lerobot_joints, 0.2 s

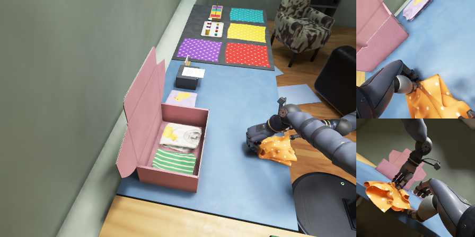R joints -8 12 -40 117 113 37 -113, 478 -29 839, 78 11 -62, 61 8 79, 49, tips 15 15 124, 21 79 125, 4 79 125, -12 79 122, -27 81 109. L joints 85 19 -103 81 63 -64 69, 600 36 822, -21 1 -98, -98 5 21, 0, tips 13 -41 125, 23 -52 126, 2 -48 125, -13 -47 122, -28 -49 109. Torso joints 652. Base. Camera 812 648 1588, 14 -66 -73, -98 -19 -1
{"right_j1.pos": -8.5, "right_j2.pos": 11.6, "right_j3.pos": -40.3, "right_j4.pos": 116.8, "right_j5.pos": 112.8, "right_j6.pos": 36.9, "right_j7.pos": -113.1, "right_grip.pos": 51, "right_thumb_x.pos": 15.1, "right_thumb_y.pos": 14.9, "right_thumb_z.pos": 124.3, "right_index_x.pos": 20.8, "right_index_y.pos": 78.5, "right_index_z.pos": 125.1, "right_middle_x.pos": 4.3, "right_middle_y.pos": 78.8, "right_middle_z.pos": 125.0, "right_ring_x.pos": -12.1, "right_ring_y.pos": 79.1, "right_ring_z.pos": 121.7, "right_little_x.pos": -27.4, "right_little_y.pos": 81.2, "right_little_z.pos": 109.3, "left_j1.pos": 84.6, "left_j2.pos": 18.8, "left_j3.pos": -103.0, "left_j4.pos": 81.2, "left_j5.pos": 62.8, "left_j6.pos": -63.6, "left_j7.pos": 69.1, "left_grip.pos": 0, "left_thumb_x.pos": 13.2, "left_thumb_y.pos": -40.9, "left_thumb_z.pos": 124.8, "left_index_x.pos": 22.6, "left_index_y.pos": -52.5, "left_index_z.pos": 126.3, "left_middle_x.pos": 1.9, "left_middle_y.pos": -48.4, "left_middle_z.pos": 124.9, "left_ring_x.pos": -12.9, "left_ring_y.pos": -47.2, "left_ring_z.pos": 121.8, "left_little_x.pos": -27.8, "left_little_y.pos": -48.9, "left_little_z.pos": 109.4, "t1.pos": 651.6, "forward.pos": 0.0, "left.pos": 0.0, "turn_left.pos": 0.0}

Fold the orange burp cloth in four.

{"right_j1.pos": -8.5, "right_j2.pos": 11.6, "right_j3.pos": -40.3, "right_j4.pos": 116.8, "right_j5.pos": 112.7, "right_j6.pos": 36.9, "right_j7.pos": -113.0, "right_grip.pos": 50, "right_thumb_x.pos": 15.0, "right_thumb_y.pos": 16.2, "right_thumb_z.pos": 124.3, "right_index_x.pos": 20.8, "right_index_y.pos": 78.3, "right_index_z.pos": 125.1, "right_middle_x.pos": 4.3, "right_middle_y.pos": 79.0, "right_middle_z.pos": 125.0, "right_ring_x.pos": -12.1, "right_ring_y.pos": 78.0, "right_ring_z.pos": 121.7, "right_little_x.pos": -27.4, "right_little_y.pos": 80.6, "right_little_z.pos": 109.3, "left_j1.pos": 84.4, "left_j2.pos": 18.8, "left_j3.pos": -103.2, "left_j4.pos": 81.4, "left_j5.pos": 62.7, "left_j6.pos": -63.5, "left_j7.pos": 69.2, "left_grip.pos": 0, "left_thumb_x.pos": 21.0, "left_thumb_y.pos": -81.6, "left_thumb_z.pos": 101.6, "left_index_x.pos": 18.2, "left_index_y.pos": -27.0, "left_index_z.pos": 114.1, "left_middle_x.pos": 4.6, "left_middle_y.pos": -38.9, "left_middle_z.pos": 119.8, "left_ring_x.pos": -12.8, "left_ring_y.pos": -47.4, "left_ring_z.pos": 121.7, "left_little_x.pos": -27.8, "left_little_y.pos": -49.6, "left_little_z.pos": 109.4, "t1.pos": 651.5, "forward.pos": -0.2, "left.pos": 0.0, "turn_left.pos": 0.0}
